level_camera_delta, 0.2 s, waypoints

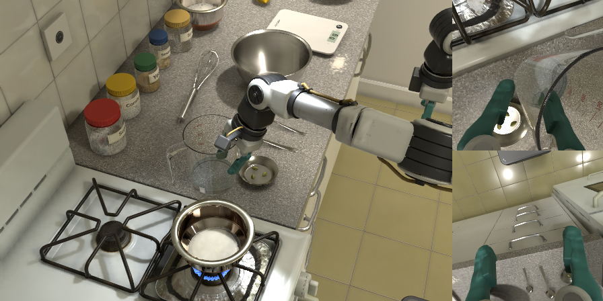R 382 733 804, 0 100 0, -36 0 -93, 72. L -5 835 783, -39 92 -3, -54 -20 82, 28. Camera 939, -1 72 70, 100 1 0

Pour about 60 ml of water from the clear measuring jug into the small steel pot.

R500500500500500500500 L500508500500500500500
